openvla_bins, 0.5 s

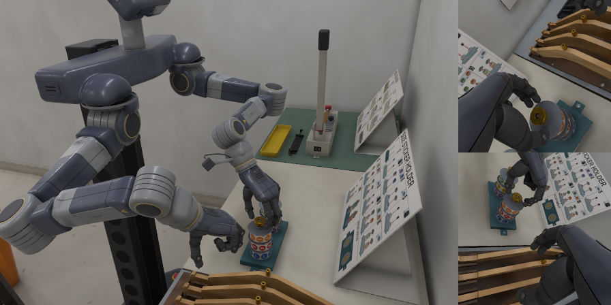R -27 210 735, 6 89 45, 83 -29 48, 65, tips 15 7 125, 24 87 125, 6 87 125, -10 40 66, -21 39 60. L 80 173 915, 6 89 45, -70 -28 66, 42, tips 15 -18 124, 23 -75 125, 6 -75 125, -10 -40 66, -21 -39 59. Base. Camera 697, -5 -89 -45

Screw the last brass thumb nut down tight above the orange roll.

128 128 128 128 128 128 172 128 128 128 128 128 128 128 128 128 128 128 128 128 128 128 128 131 129 128 128 128 90 129 124 128 128 131 128 128 131 128 128 128 128 128 128 128 128 128 128
